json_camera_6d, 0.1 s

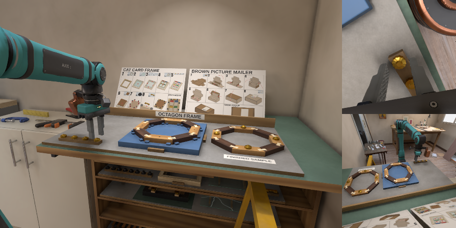R -282 75 808, -1 96 26, -49 23 -84, 34. Base. Camera 338, 1 -96 -26
{"arm": {"position": [-0.282, 0.075, 0.808], "rotation": [0.873, 0.135, -0.468, -0.487, 0.225, -0.844], "gripper": 0.034}, "base": [0.000, 0.000, 0.000]}

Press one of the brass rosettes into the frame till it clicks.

{"arm": {"position": [-0.282, 0.086, 0.811], "rotation": [0.873, 0.135, -0.468, -0.487, 0.225, -0.844], "gripper": 0.034}, "base": [0.000, 0.000, 0.000]}
